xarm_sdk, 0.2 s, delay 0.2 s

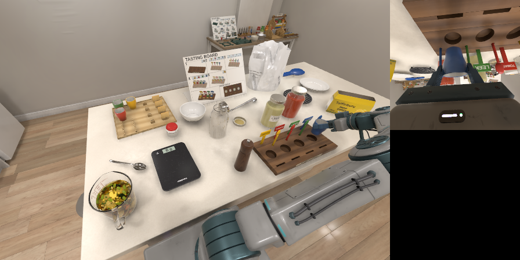R 290 -667 114, 70 0 -71, 1 100 1, 58. Base. Head -24 44. Camera -1 116 643, 66 -29 -69, -41 -91 0
arm.set_servo_cartesian([289.5, -666.6, 114.4, 179.5, 44.8, 179.1])
arm.set_gripper_position(445)
base.move(0.0, 0.0, 0.0)
head.move(-24.0, 44.0)

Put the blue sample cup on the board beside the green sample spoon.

arm.set_servo_cartesian([288.5, -666.6, 85.5, 179.5, 44.7, 179.1])
arm.set_gripper_position(368)
base.move(0.0, -0.1, 0.0)
